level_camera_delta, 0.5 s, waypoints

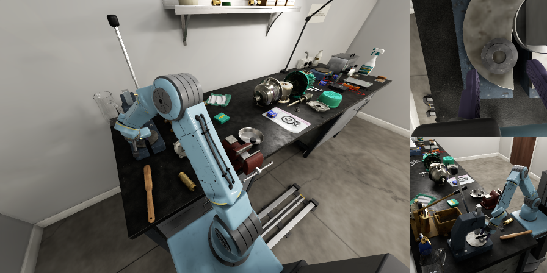R -364 513 496, -31 89 35, 80 5 59, 52. Camera 1506, 0 69 73, 100 0 0

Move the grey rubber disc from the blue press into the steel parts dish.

R488519519501500501500
